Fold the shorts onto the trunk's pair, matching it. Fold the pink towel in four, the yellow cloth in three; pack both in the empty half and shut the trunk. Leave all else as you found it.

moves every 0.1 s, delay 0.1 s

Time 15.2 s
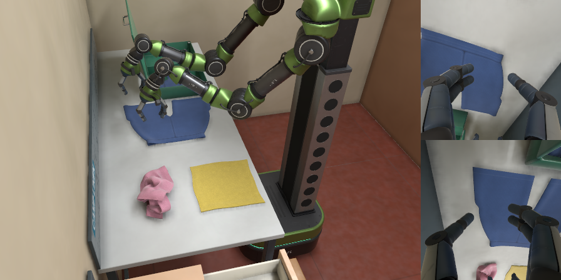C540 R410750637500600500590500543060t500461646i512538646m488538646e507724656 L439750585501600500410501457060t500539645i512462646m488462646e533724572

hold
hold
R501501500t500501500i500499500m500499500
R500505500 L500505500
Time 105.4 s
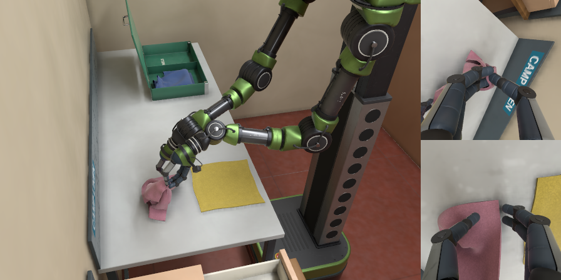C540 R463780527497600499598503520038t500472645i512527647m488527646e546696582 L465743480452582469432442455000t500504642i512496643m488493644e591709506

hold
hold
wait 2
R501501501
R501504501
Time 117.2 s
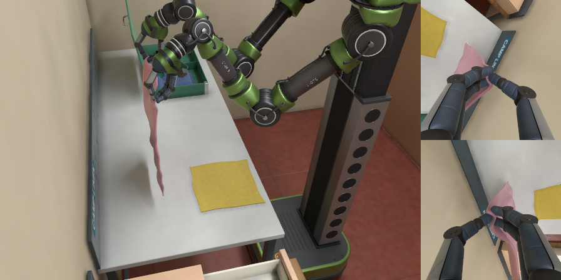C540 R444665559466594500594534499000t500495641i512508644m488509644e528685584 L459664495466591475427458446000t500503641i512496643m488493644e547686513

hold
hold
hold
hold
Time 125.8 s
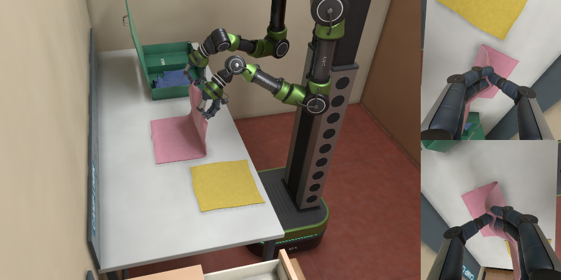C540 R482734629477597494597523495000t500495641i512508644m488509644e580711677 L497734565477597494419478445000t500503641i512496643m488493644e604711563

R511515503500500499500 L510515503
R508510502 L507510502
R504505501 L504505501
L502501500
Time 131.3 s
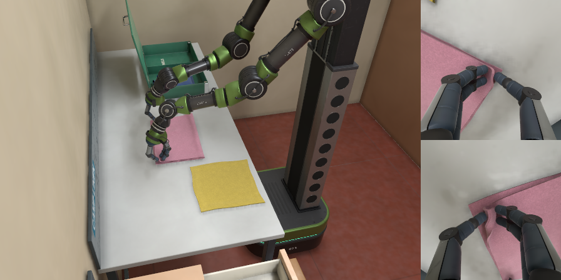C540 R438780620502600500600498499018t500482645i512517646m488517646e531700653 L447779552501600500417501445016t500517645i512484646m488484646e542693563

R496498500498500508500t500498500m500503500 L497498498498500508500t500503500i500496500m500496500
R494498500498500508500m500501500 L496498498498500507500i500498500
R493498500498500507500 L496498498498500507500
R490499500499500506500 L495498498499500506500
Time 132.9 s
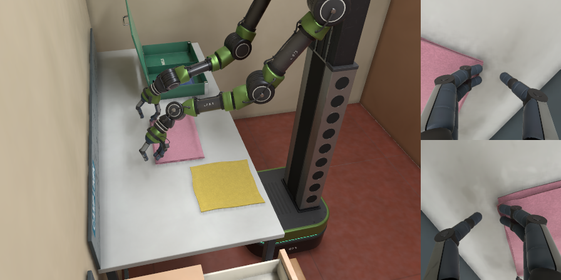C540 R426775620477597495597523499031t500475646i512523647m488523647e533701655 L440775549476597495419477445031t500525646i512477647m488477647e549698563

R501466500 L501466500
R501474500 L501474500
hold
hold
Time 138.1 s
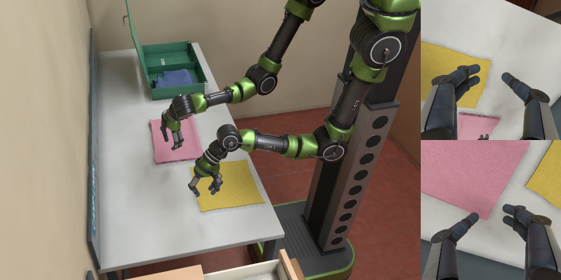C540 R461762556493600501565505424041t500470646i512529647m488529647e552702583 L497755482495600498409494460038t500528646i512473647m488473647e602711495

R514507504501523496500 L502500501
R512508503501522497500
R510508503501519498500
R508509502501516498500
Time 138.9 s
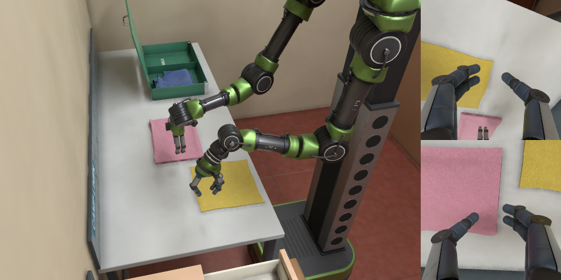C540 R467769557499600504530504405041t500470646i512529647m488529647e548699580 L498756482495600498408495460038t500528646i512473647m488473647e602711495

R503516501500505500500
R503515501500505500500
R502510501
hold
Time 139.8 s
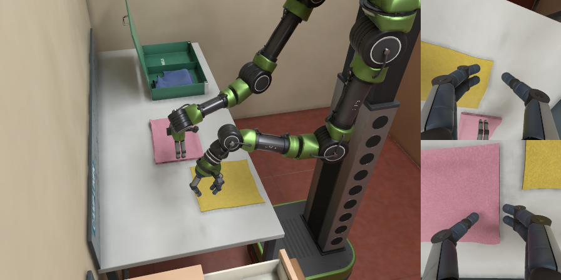C540 R468775557499600504524504403041t500470646i512529647m488529647e545697579 L498756482495600498408495460038t500528646i512473647m488473647e602711495

R501508501503502500500
R502509502503502500500
R502509502503502501500
R502508502
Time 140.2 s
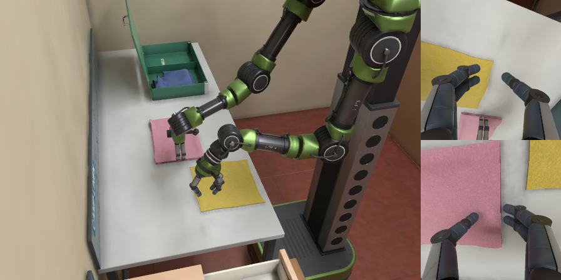C540 R468778558499600507521507403043t500469646i512529647m488529647e544695577 L498756482495600498408495460038t500528646i512473647m488473647e602711495

R501507502502501501500
R501504501
hold
hold
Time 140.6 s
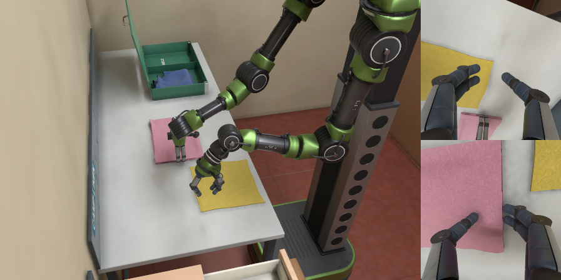C540 R468781558498600509520509402043t500469646i512529647m488529647e542694576 L498756482495600498408495460038t500528646i512473647m488473647e602711495

hold
R501500501
R501502501
R501505502
R500506501
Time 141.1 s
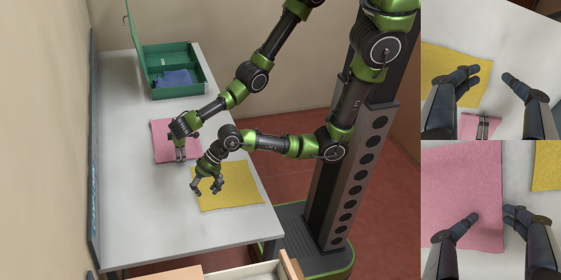C540 R468782558498600510520510402043t500469646i512529647m488529647e542694576 L498756482495600498408495460038t500528646i512473647m488473647e602711495

R501505501
R501504501i500501500
Rt500499499m500501500
R501502502
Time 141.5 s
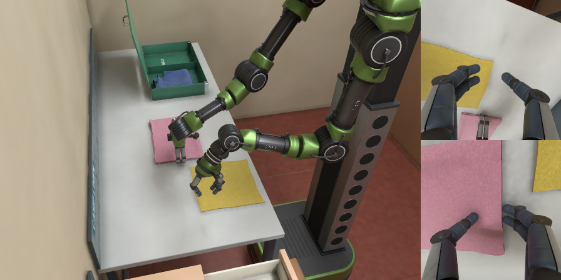C540 R468783558498600509520510402042t500469646i512529647m488529647e541693575 L498755482495600498408495460038t500528646i512473647m488473647e602711495

Ri500502500m500502500
hold
Ri500502500
hold
Ri500502501m500502501
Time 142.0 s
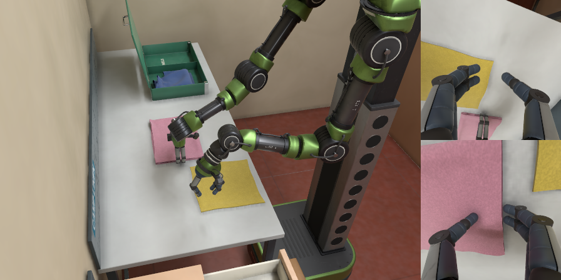C540 R468783559498600509520510402044t500469645i512530646m488530646e541693576 L498756482495600498408495460038t500528646i512473647m488473647e602711495

Rt500500501
hold
Ri500502501
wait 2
R502502501499501500500
hold
R502501501499500499500m500502501
R502501501499500499500t500503499i500499500m500499500
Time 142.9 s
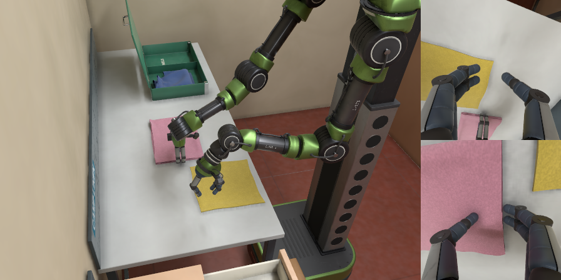C540 R468783559498600508519509402043t500469646i512530646m488530646e541693576 L498756482495600498408495460038t500528646i512473647m488473647e602711495

R501502502t500508498i500495499m500495499
Rt500515496i500488498m500489498
R501502503t500522492i500482495m500482495
R502501503t500526489i500479493m500478493
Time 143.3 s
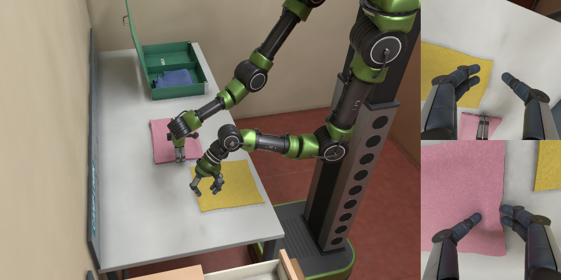C540 R468783559499600508519508402028t500478643i512523645m488524645e541693576 L498756482495600498408495460038t500528646i512473647m488473647e602711495

R501501503t500518493i500484495m500484495
R501501503t500508499i500490498m500492499
R501501503t500501502i500496500m500498501
R501501504t500499503i500498501
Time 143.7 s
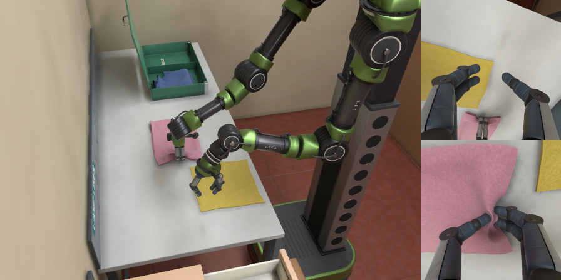C540 R468783560499600508519508402004t500491639i512513644m488512643e541694576 L498755482495600498408495460038t500528646i512473647m488473647e602711495

R501502504t500498503i500499501m500500501
R501502504
R501502504t500497502m500500501
R501503505t500501501i500495499m500496500
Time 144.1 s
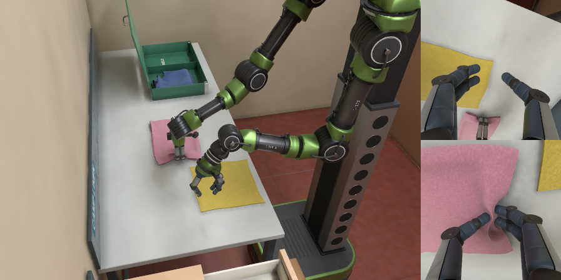C540 R467783560499600508519508402006t500491642i512515645m488514644e541694577 L498755482495600498408495460038t500528646i512473647m488473647e602711495

R501503505t500502500
R501502505t500507498i500490497m500491498
Rt500510495i500488495m500489496
R501502505t500517491i500482492m500483493
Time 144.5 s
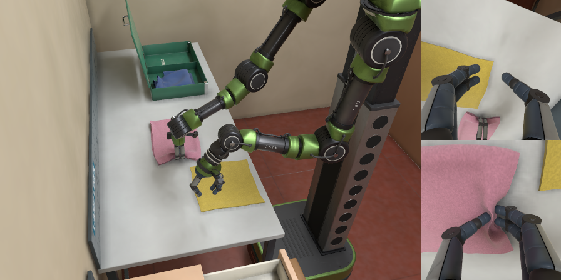C540 R467783561499600507519508402004t500491642i512513645m488512645e541694577 L498756482495600498408495460038t500528646i512473647m488473647e602711495

hold
R501502505t500521488i500480491m500481491
Rt500522487i500479490m500480491
R501501504
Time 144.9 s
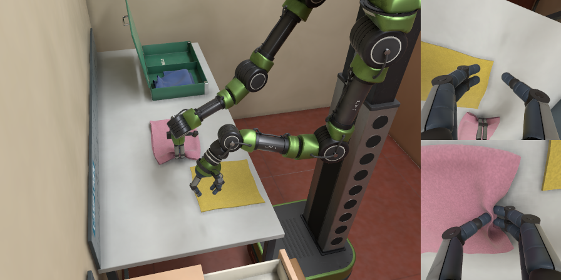C540 R467783562499600507519508402001t500492641i512511645m488511644e541694578 L498756482495600498408495460038t500528646i512473647m488473647e602711495

R501502504
R501502504
hold
hold
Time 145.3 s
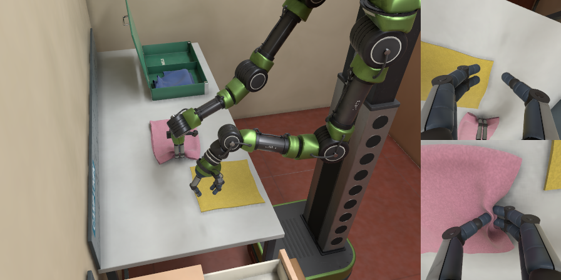C540 R467783563499600507519508402001t500492641i512511644m488510644e541694578 L498756482495600498408495460038t500528646i512473647m488473647e602711495

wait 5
R502497502499500500500
R502491503497500500500
R502485504496500500500
R501481505496500499500t500522487
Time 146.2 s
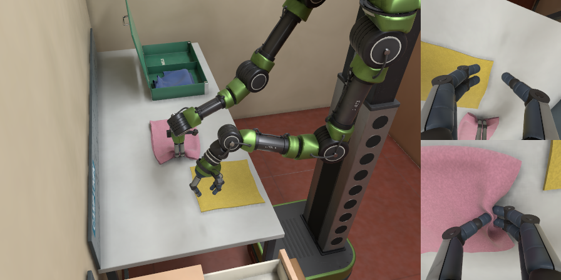C540 R467782563499600506519506402001t500492641i512511644m488510644e543696579 L498756482495600498408495460038t500528646i512473647m488473647e602711495

R500479506496500499500
R499479508496500499500
R499479510496500499500m500480490
R499479512496500499500
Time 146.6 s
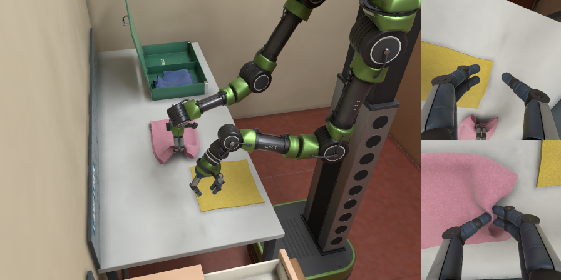C540 R467775565500600501519501402001t500492641i512511644m488510644e546699583 L498755482495600498408495460038t500528646i512473647m488473647e602711495

R498478515495500499500
R498479517495500499500
R497479520495500499500
R496480522495500499500
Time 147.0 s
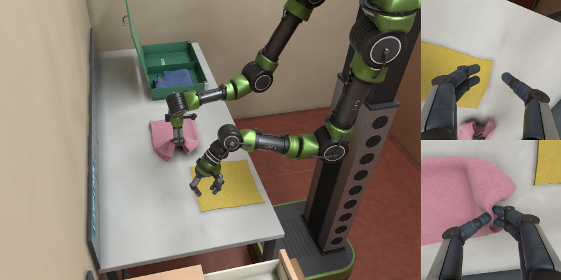C540 R466768570501600495519495402001t500493641i512510644m488510644e549701587 L498756482495600498408495460038t500528646i512473647m488473647e602711495

R496482525494500499500
R495484527494500499500
R495486529494500499500i500480490
R495487530495500499500
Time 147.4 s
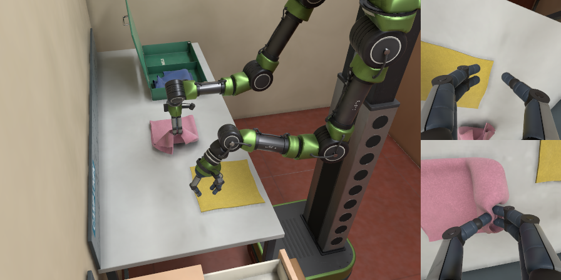C540 R464762578502599488519488403001t500493641i512510645m488511645e550702591 L498756482495600498408495460038t500528646i512473647m488473647e602711495

R495490532495500499500
R494492533494500499500
R494496534494500499500
R494498533494500499500
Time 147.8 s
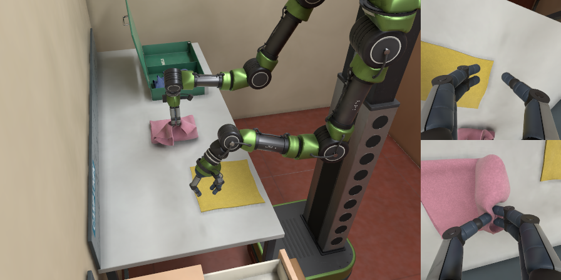C540 R462759589503598482519481404001t500493641i512511645m488511645e549702596 L498756482495600498408495460038t500528646i512473647m488473647e602711495

R494501532494500499500
R495503532495500499500
R495506531495500499500m500479490
R495508529495500499500
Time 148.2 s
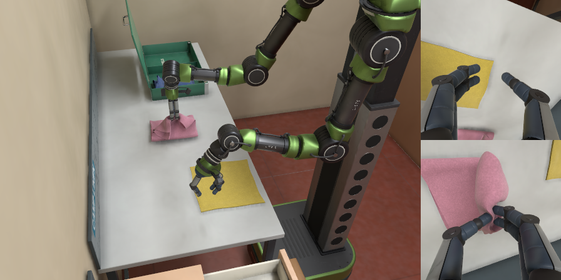C540 R460760600505597475519474405001t500493641i512511645m488511645e548702601 L498756482495600498408495460038t500528646i512473647m488473647e602711495

R495510527494500499500i500479490
R496512524494500499500t500522487
R496514522495500499500
R497515520495500499500
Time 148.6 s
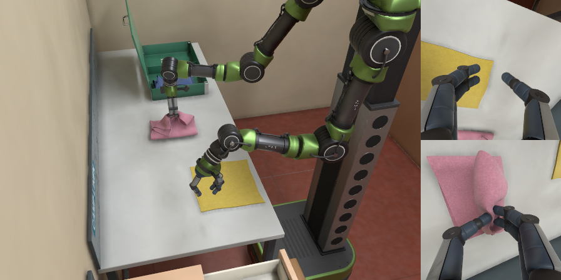C540 R458764609506595468519467407000t500493641i512511645m488511645e545701605 L498756482495600498408495460038t500528646i512473647m488473647e602711495

R497515517495501499500
R499516515495501499500
R499516512496500500500
R499516510496500500500m500478489
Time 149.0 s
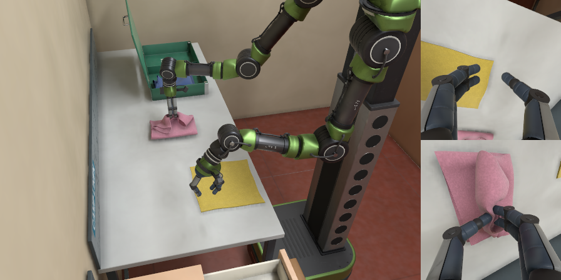C540 R457769614508592462518462409000t500494641i512511645m488511645e542699609 L498756482495600498408495460038t500528646i512473647m488473647e602711495

R500516507496500500500
R500515505496500500500
R500514503497500499500
R501513502497500499500
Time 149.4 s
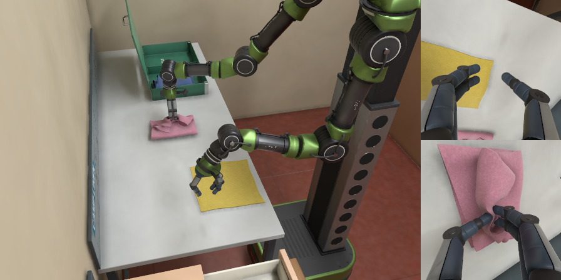C540 R457774617508591458518458411000t500494641i512511645m488511645e539697611 L498755482495600498408495460038t500528646i512473647m488473647e602711495

R501508501
Ri500478489
hold
hold
R501499499505500501500t500519489i500480490m500480490
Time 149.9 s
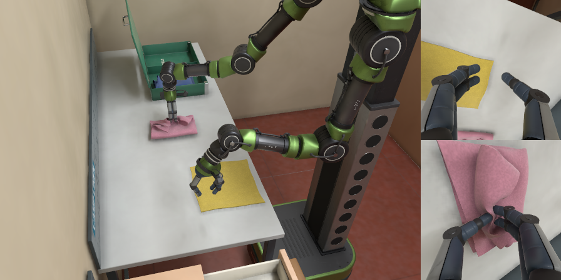C540 R457778617509589456518455412000t500494641i512511645m488511645e537695612 L498755482495600498408495460038t500528646i512473647m488473647e602711495

R501498499511500503500t500508497i500490496m500490496
R502498499516500504500t500494503i500502500m500501500
R502497499518500504500t500487504i500507501m500507501
R502497499518500504500t500486504i500508501m500507501
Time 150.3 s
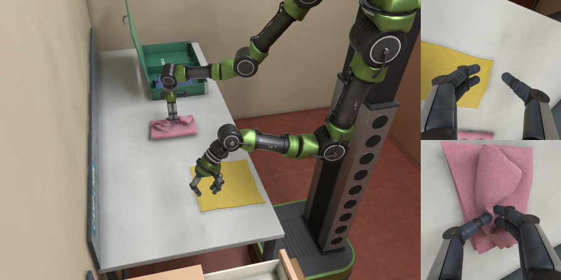C540 R457777617506594467519467408005t500491643i512513646m488512646e539697610 L498756482495600498408495460038t500528646i512473647m488473647e602711495

R501497500518500504500t500487503i500507501m500508501
R501498500517500504500t500490502m500508501
R501498500517500504500t500497500m500504500
R501498502513500503500t500501500m500501500
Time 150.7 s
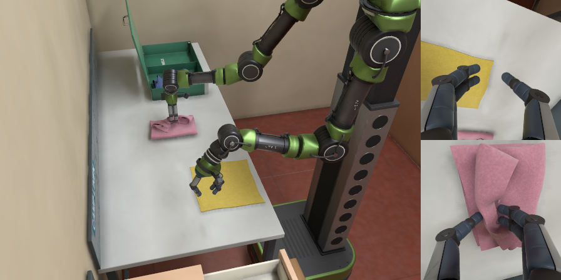C540 R457777618503599485520485403026t500477646i512520647m488520647e543700605 L498756482495600498408495460038t500528646i512473647m488473647e602711495

R501499504509500502500t500503499
R499499507506500501500t500504499i500498500m500498500
R498499510505500501500t500506498i500495499m500495499
R497499513505500501500t500507498i500494498m500494498
